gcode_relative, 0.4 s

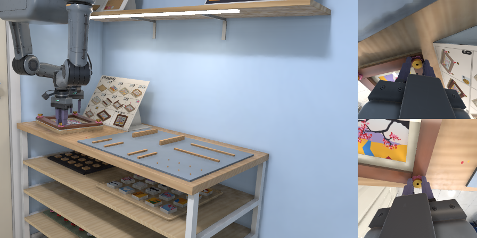R 185 113 58, 0 0 -100, 26 -96 0, 23. L 415 353 59, 0 0 -100, 84 -55 0, 33. Base. Camera -679 -1321 402, 76 62 -18, 64 -77 6

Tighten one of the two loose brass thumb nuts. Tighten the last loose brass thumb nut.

T1 G91 G1 X-0.5 Y0.5 Z-0.1 A0.0 B-0.1 C-3.5 S0.0
T2 G91 G1 X0.0 Y0.1 Z0.5 A0.1 B-0.1 C42.3 S33.3
